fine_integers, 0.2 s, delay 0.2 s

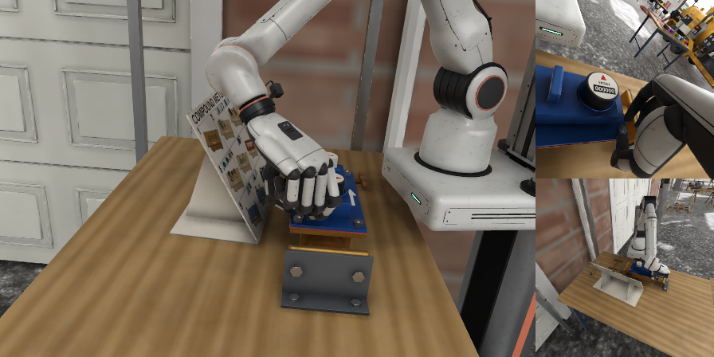R 459 207 116, -3 3 -100, -73 68 4, 13, tips 24 42 154, 25 91 156, 9 61 105, -14 57 94, -30 56 84. Base. Camera 629 937 516, -14 -91 -40, -99 12 6
45923,20734,11612,12559,-28649,-672,1328,2377,4168,15415,2451,9105,15644,923,6147,10491,-1412,5699,9409,-3034,5588,8391,0,0,0

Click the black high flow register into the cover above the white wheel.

45929,20742,10647,12544,-28614,-668,1356,2384,4175,15416,2454,9132,15692,916,6178,10441,-1445,5659,9336,-2985,5597,8352,5,-7,-1
